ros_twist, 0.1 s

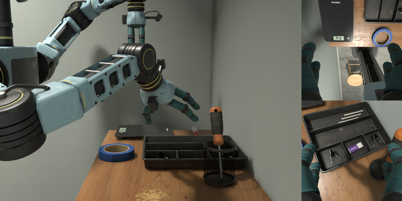R 531 -85 1066, 39 60 -70, 90 -41 15, 112, tips 19 -66 131, 19 66 131, -19 66 131, -19 -66 131. L 428 228 1229, 1 -1 -100, 0 -100 1, 112, tips 19 66 131, 19 -66 131, -19 -66 131, -19 66 131. Camera 476 -940 1250, 0 99 -17, 100 0 -1

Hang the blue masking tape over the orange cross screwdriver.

right_twist: {linear: {x: -0.188, y: 0.130, z: -0.065}, angular: {x: -0.37, y: 0.41, z: -0.10}}
right_gripper: {position: 0.112}
right_thumb: {thumb_x: 0.000, thumb_y: 0.000, thumb_z: 0.000}
right_index: {index_x: 0.000, index_y: 0.000, index_z: 0.000}
right_middle: {middle_x: 0.000, middle_y: 0.000, middle_z: 0.000}
right_ring: {ring_x: 0.000, ring_y: 0.000, ring_z: 0.000}
left_twist: {linear: {x: -0.007, y: 0.014, z: 0.008}, angular: {x: 0.00, y: 0.00, z: 0.00}}
left_gripper: {position: 0.112}
left_thumb: {thumb_x: 0.000, thumb_y: 0.000, thumb_z: 0.000}
left_index: {index_x: 0.000, index_y: 0.000, index_z: 0.000}
left_middle: {middle_x: 0.000, middle_y: 0.000, middle_z: 0.000}
left_ring: {ring_x: 0.000, ring_y: 0.000, ring_z: 0.000}
